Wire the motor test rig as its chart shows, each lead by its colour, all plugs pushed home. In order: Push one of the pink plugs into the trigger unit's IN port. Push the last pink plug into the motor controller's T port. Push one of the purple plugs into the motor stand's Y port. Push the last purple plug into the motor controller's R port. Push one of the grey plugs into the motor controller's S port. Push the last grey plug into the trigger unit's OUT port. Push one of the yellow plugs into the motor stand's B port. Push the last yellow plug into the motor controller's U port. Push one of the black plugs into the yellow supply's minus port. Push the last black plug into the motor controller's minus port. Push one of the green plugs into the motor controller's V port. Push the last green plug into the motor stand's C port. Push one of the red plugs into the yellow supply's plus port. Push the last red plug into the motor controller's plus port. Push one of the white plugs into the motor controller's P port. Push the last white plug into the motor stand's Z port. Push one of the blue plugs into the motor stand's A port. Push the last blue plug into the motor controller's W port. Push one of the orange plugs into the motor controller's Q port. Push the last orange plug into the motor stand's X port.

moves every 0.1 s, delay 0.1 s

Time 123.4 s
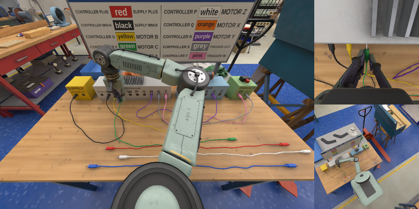C546 R446604363500600503600500501012e530556330 E500546

R499500510499500500500
R500500509
R500500509
R500500511
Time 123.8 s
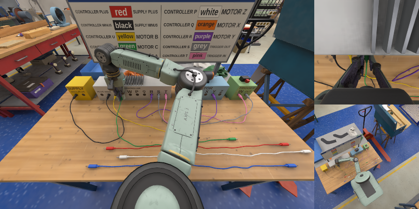C546 R446604366500600501600500500012e528557331 E500546

R500500511
R500500511
R500500510
R500500506
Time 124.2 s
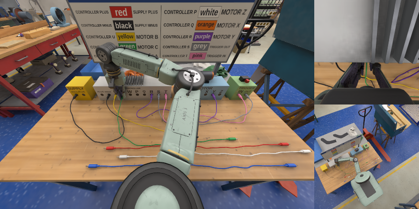C546 R446604369500600500600500501012e527558332 E500546

R500500503
R500500499
R500500498
hold
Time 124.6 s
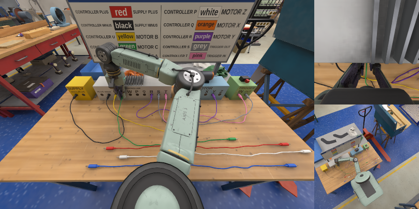C546 R446604369500600501600500500012e527558332 E500546

hold
R500500499500500500516
hold
hold
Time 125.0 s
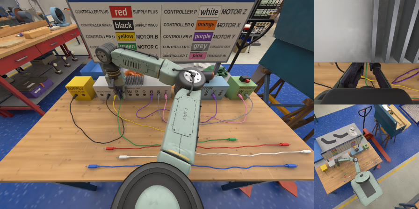C546 R446604369500600502600500501013e528558332 E500546

hold
hold
hold
R500494498e500494498
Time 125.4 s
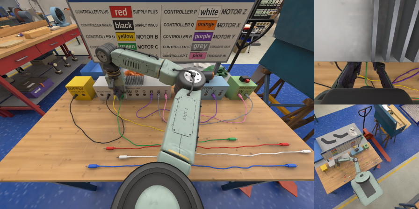C546 R446604369500600502600500501028e528558332 E500546

R500484496e500489497
R507477490500503500500e507487494
R519475482500508500500e519485488
R532479476500511500500
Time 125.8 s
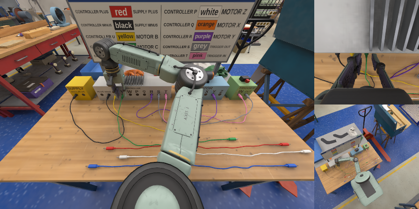C546 R447598367500600502600500499028e529554330 E500546

R541485475500514500500
R546492476499515500500
R549497477499515500500e542497471
R550499478499516500500e542498467
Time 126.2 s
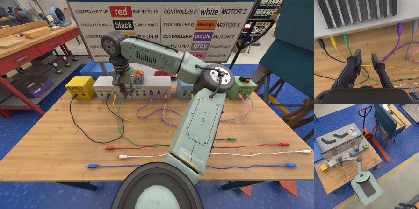C546 R464591356500600503598501479028e545550321 E500546

R550500479499516500500e539500465
R551501479498516499500e539503462
R551500479499516499500e536503459
R551500479499516500500e534505456
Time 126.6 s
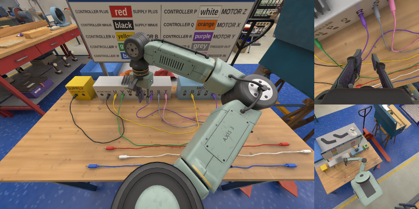C546 R486591347500600502590501456028e564550305 E500546

R551500479499516500500e532504452
R552501479499516500500e526492444
R551501479499516500500e522492442
R550500480499515499500e518501448
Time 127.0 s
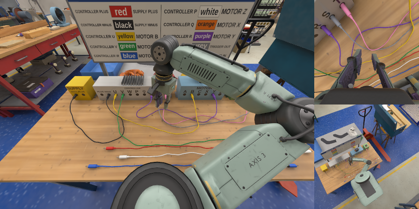C546 R508591337500600502577501436028e578550282 E500546

R550500480499515499500e516508450
R549500480499515500500e510500447
R550500479499515500500e504492443
R551500479500516499500e501496447
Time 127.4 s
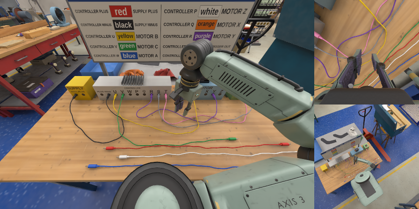C546 R530591328501600501560501420028e584551259 E500546

R550500480500516499500e501506455
R550500480499516500500e498504458
R549500480499515500500e492493458
R550502479500515499500e489491460
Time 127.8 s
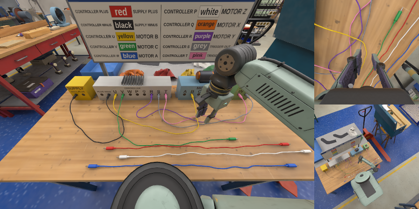C546 R552591319500600501539501408028e584552237 E500546

R549505479500516499500e492500466
R547510481500515499500e495508474
R541516483500514500500e497512480
R531517487500512500500e498511485
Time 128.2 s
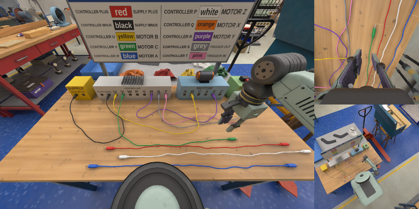C546 R574593310501600501516501401028e581552222 E500546

R521514491500508499500e498506490
R512509495499504499500
R505504498
hold
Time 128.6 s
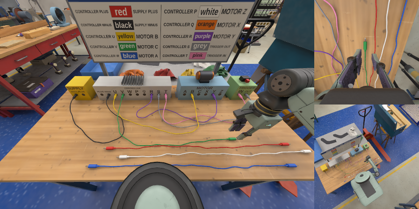C546 R584599305501600500503500400028e580555217 E500546

hold
hold
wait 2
R500500501
hold
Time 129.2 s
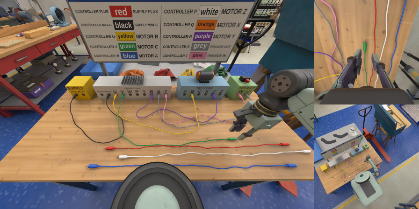C546 R584599305501600500503500400028e580555217 E500546

hold
hold
R501507501501501499500
R501516503501501499496
R502522503500501499500
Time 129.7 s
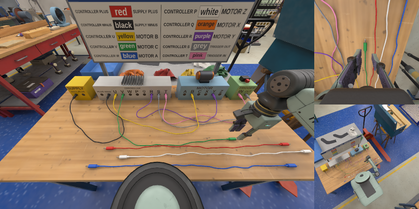C546 R585601306502600500503500400028e580556217 E500546

R502524503
R501522502
R500518501e501506499
R500512500
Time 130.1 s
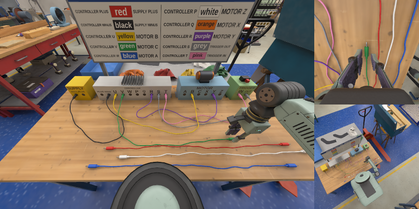C546 R585611307502600500502500400024e582561217 E500546

R500508500
R500505500
hold
hold
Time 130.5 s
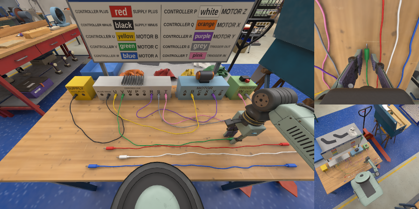C546 R585615307503600500502500400024e582562217 E500546

R500500500500500499476
hold
R500500500500500500500
hold
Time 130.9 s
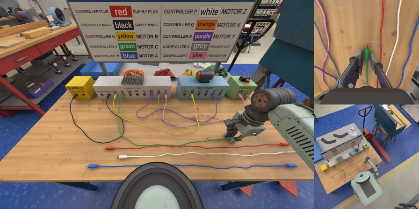C546 R585615307503600500502500400016e582562217 E500546

hold
hold
hold
hold
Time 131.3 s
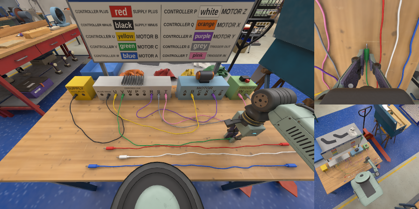C546 R585615307503600500502500400012e582562217 E500546

hold
hold
R496490500500498500500
R493479501500495500500
R491472505500490500500
